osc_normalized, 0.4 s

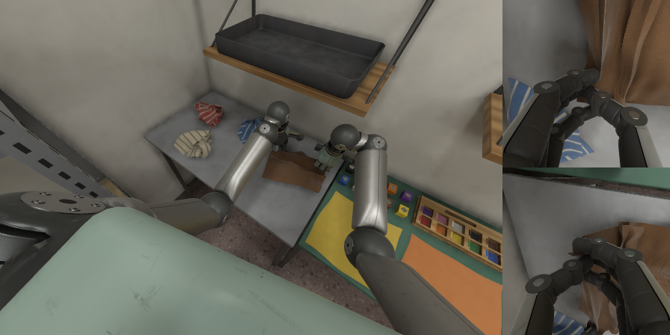R 655 -67 50, 32 4 -95, -95 6 -31, 0, tips 0 -1 141, 23 -5 141, 0 14 149, -23 1 144. L 671 126 53, 29 -4 -96, -96 5 -29, 0, tips 0 5 144, 23 5 144, 0 -11 148, -23 11 141. Base. Head 23 54. Camera 123 28 656, 53 22 -82, 39 -92 0

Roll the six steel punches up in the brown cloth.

[-0.049, -0.006, 0.093, 0.030, -0.265, -0.005, 1.00, 0.000, 0.000, 0.000, 0.000, 0.000, 0.000, 0.000, 0.000, 0.000, 0.000, 0.000, 0.000, -0.059, 0.004, 0.084, -0.052, -0.265, 0.007, 1.00, 0.000, 0.000, 0.000, 0.000, 0.000, 0.000, 0.000, 0.000, 0.000, 0.000, 0.000, 0.000, 0.000, 0.000, 0.000, 0.000, 0.000]
